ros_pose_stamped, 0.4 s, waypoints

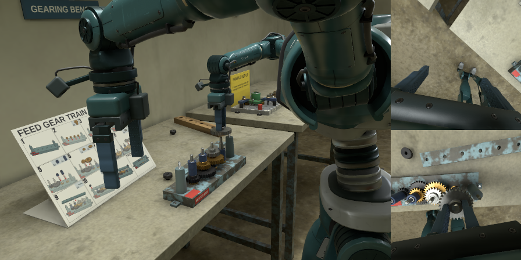R 374 -233 167, 0 0 -100, -11 -99 0, 27. L 370 380 290, 0 0 -100, 19 -98 0, 110. Base. Camera 97 792 492, 32 -90 -30, -94 -32 -6
right_pose: {position: {x: 0.3739, y: -0.2327, z: 0.1666}, orientation: {x: 0.999, y: -0.053, z: 0.002, w: 0.002}}
right_gripper: {position: 0.0274}
left_pose: {position: {x: 0.3699, y: 0.3804, z: 0.2904}, orientation: {x: -0.995, y: -0.098, z: 0.000, w: 0.002}}
left_gripper: {position: 0.1100}
base: {forward: 0.0000, left: 0.0000, turn_left: 0.000}

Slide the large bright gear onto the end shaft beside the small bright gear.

right_pose: {position: {x: 0.3750, y: -0.2300, z: 0.1595}, orientation: {x: 0.999, y: -0.054, z: -0.001, w: 0.003}}
right_gripper: {position: 0.0003}
left_pose: {position: {x: 0.3697, y: 0.3803, z: 0.2904}, orientation: {x: -0.995, y: -0.098, z: 0.000, w: 0.001}}
base: {forward: 0.0000, left: -0.0001, turn_left: 0.000}
